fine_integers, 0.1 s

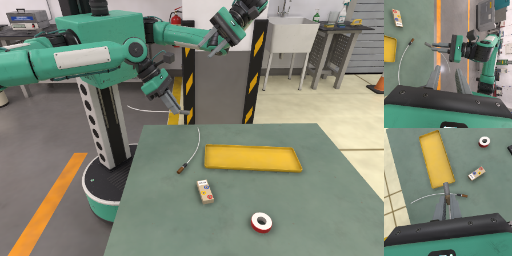R 635 -150 1009, 49 27 -83, 46 -89 -1, 11. L 650 -15 1168, -29 -76 -58, -62 -32 72, 34. Camera 1102 -624 1366, -54 64 -55, 77 64 -1
63539,-15037,100868,-27897,-6791,-8428,1053,65032,-1489,116789,20017,-9041,718,3374

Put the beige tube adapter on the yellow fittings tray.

65010,-13841,100760,-30234,-2484,-6684,0,65992,1319,120684,20022,-9041,714,3374
